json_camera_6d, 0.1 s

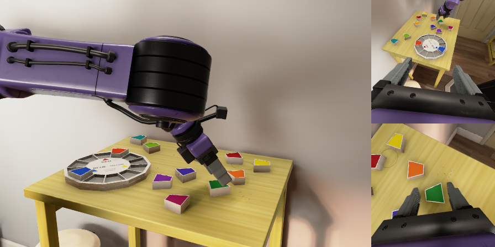R 80 121 808, 54 75 39, 31 25 -92, 62. L -504 -111 892, 82 57 4, -21 35 -91, 94. Camera 382, 0 -96 -27
{"right": {"position": [0.080, 0.121, 0.808], "rotation": [0.785, -0.613, 0.095, 0.309, 0.254, -0.916], "gripper": 0.062}, "left": {"position": [-0.504, -0.111, 0.892], "rotation": [0.537, -0.739, -0.408, -0.208, 0.353, -0.912], "gripper": 0.094}}

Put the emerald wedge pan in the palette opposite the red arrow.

{"right": {"position": [0.079, 0.128, 0.811], "rotation": [0.785, -0.612, 0.094, 0.309, 0.254, -0.917], "gripper": 0.062}, "left": {"position": [-0.504, -0.111, 0.892], "rotation": [0.537, -0.739, -0.407, -0.208, 0.352, -0.913], "gripper": 0.094}}
